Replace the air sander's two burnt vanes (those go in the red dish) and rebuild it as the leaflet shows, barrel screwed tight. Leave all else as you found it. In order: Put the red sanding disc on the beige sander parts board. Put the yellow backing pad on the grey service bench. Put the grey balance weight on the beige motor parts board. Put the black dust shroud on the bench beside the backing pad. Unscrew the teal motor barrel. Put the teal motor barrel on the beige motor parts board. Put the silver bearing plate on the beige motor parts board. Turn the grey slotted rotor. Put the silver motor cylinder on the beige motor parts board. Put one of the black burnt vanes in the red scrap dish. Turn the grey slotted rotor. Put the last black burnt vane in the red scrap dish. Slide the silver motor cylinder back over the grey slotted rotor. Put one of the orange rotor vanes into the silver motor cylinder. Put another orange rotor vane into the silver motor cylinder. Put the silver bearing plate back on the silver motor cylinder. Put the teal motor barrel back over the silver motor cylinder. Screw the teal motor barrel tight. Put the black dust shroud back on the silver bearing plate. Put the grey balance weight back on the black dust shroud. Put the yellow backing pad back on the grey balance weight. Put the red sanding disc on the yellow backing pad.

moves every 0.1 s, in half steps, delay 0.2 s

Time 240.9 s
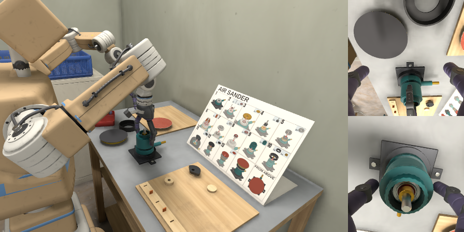C524 R471610442500600500465500594076t500453646i500546646e476526389 L443596480519594472583500556105t500561646i500439647e377529519

R499498497502526501500
Rt500505500i500495500
Rt500500501i500495500
Rt500506500i500490500
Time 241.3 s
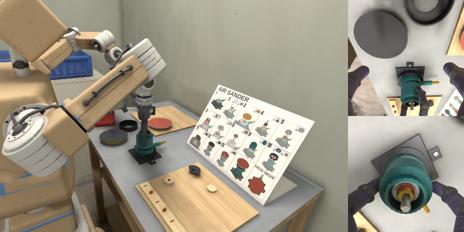C524 R471610442500600500496500600066t500458646i500541646e477526389 L443596480519594472583500556105t500561646i500439647e378529519

Rt500523496i500467492
Rt500539488i500449479
R500498496500492500500t500543484i500443472
R499496497500450500500t500544483i500442471
R499496497500404500500t500543483e484482501
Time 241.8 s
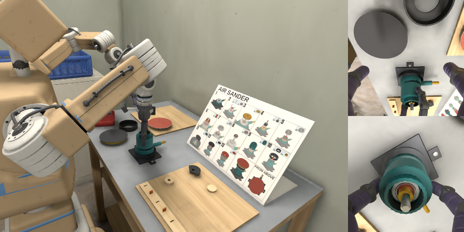C524 R471610442500600500495500600060t500461646i500538646e477526389 L443596480519594472583500556105t500561646i500439647e377529519

R499496497500382500500
R499496497501380498500
R499496497501378498500
R499496497500380500500e477478501
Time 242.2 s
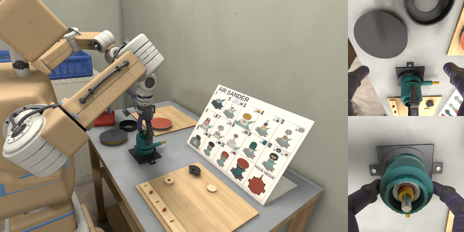C524 R472610442499600500432500573060t500462646i500538646e474522388 L443596480519594472583500556105t500561646i500439647e377529519

R499496497500380500500
R499496497500380500500
R497496496501380498500e487492502
R497496496503382499500e497500501
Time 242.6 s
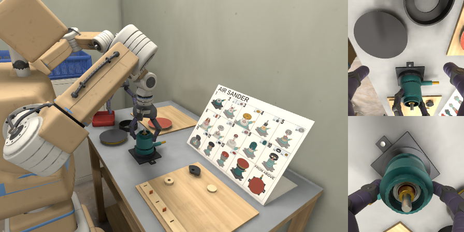C524 R472610442499600500400499492060t500462646i500538646e469517388 L443596481519594472583500556105t500561646i500439647e377529519

R500496496502380501500e502504501
R500496496500382500500e501502503
R500496496501382498500e498502504
R500496496501380498500e499502502
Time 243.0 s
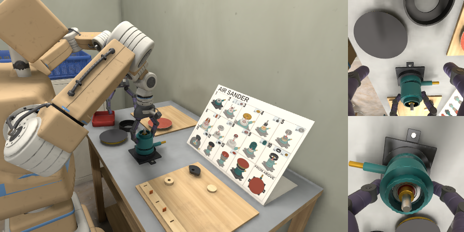C524 R471610442499600500453499412060t500462646i500538646e469517388 L443596481519594472583500556105t500561646i500439647e377529519

R500496496503378499500e499502502
R500496496502378501500e501502503
R500496496502380501500e501502503
R500496496503382499500e504504502
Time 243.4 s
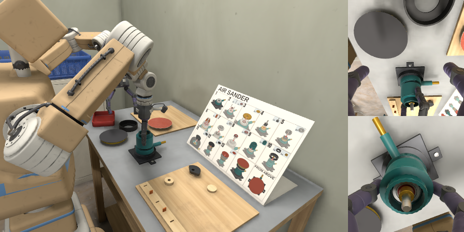C524 R471610442499600500530500405060t500462646i500538646e468517388 L442596481519594472583500556105t500561646i500439647e378529519

R500496496503378499500e504504502
R502496496502380501500e499502502
R501496498502376501500e499502502
R501496498502390501500t500533490i500453482
